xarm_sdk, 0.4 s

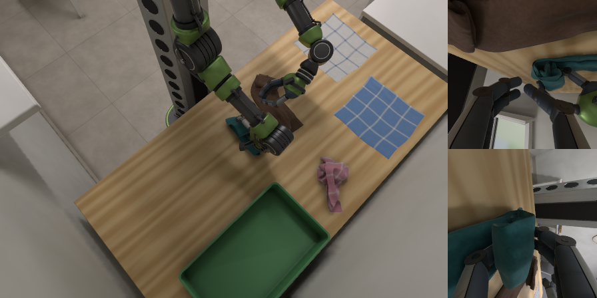R 285 -215 826, -79 38 -47, -42 21 88, 13, tips 0 -16 145, 12 14 147, -12 14 146. L 318 -109 871, -63 -44 -64, 58 -82 0, 3, tips 0 11 146, 12 -9 146, -12 -10 147. Base. Camera 441 -624 1750, -16 29 -94, 86 51 1
right.set_servo_cartesian([285.1, -214.8, 825.7, 118.1, -0.1, -115.8])
right.set_gripper_position(86)
right.move_thumb(0.0, -15.9, 144.6)
right.move_index(11.5, 13.8, 146.6)
right.move_middle(-11.5, 14.1, 146.3)
left.set_servo_cartesian([317.5, -108.7, 871.1, -179.9, 50.3, 35.4])
left.set_gripper_position(22)
left.move_thumb(0.0, 10.9, 145.7)
left.move_index(11.5, -9.4, 146.4)
left.move_middle(-11.5, -9.6, 146.7)
base.move(0.0, 0.0, 0.0)

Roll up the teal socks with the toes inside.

right.set_servo_cartesian([299.9, -222.4, 828.1, 118.1, -0.1, -115.8])
right.set_gripper_position(178)
right.move_thumb(0.0, -21.6, 145.3)
right.move_index(11.5, 21.1, 146.7)
right.move_middle(-11.5, 21.5, 146.3)
left.set_gripper_position(27)
left.move_thumb(0.0, 11.5, 146.1)
left.move_index(11.5, -9.7, 146.6)
left.move_middle(-11.5, -10.0, 146.8)
